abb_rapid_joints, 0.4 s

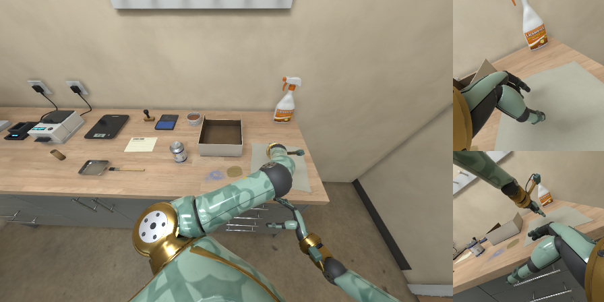R joints 81 26 51 101 -88 29 63, 347 81 80, -36 90 -26, 93 37 0, 81, tips 13 -10 103, 18 87 105, 3 89 105. L joints 100 -24 -43 67 57 -14 36, 577 220 55, 30 -19 -93, -56 -83 -1, 34, tips 13 -7 105, 13 -71 106, 5 -37 62. Torso joints 775. Camera 112 55 602, 44 48 -76, 73 -68 -1
T_ROB_R: MoveAbsJ [81.1,26.0,51.4,100.6,-87.7,29.0,63.3], vmax, fine, tool0;
T_ROB_R: g_MoveTo 80.6;
T_ROB_R: Set_thumb [13.1,-10.1,103.3];
T_ROB_R: Set_index [18.2,87.3,104.9];
T_ROB_R: Set_middle [3.1,88.9,105.4];
T_ROB_L: MoveAbsJ [100.1,-23.8,-43.1,66.6,57.0,-14.0,36.4], vmax, fine, tool0;
T_ROB_L: g_MoveTo 33.8;
T_ROB_L: Set_thumb [12.9,-7.4,104.9];
T_ROB_L: Set_index [12.9,-71.1,105.8];
T_ROB_L: Set_middle [5.1,-36.6,62.5];
Set_torso [774.7];

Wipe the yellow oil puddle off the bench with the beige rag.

T_ROB_R: MoveAbsJ [81.1,26.0,51.4,100.8,-87.6,29.0,63.1], vmax, fine, tool0;
T_ROB_R: Set_thumb [13.0,-10.3,103.9];
T_ROB_R: Set_index [18.2,89.2,104.9];
T_ROB_R: Set_middle [3.1,89.1,105.4];
T_ROB_L: MoveAbsJ [86.5,-23.2,-54.1,51.3,49.0,-18.1,56.2], vmax, fine, tool0;
T_ROB_L: g_MoveTo 34.0;
T_ROB_L: Set_thumb [12.9,-7.1,104.9];
T_ROB_L: Set_index [13.0,-71.3,105.8];
T_ROB_L: Set_middle [5.0,-36.6,62.6];
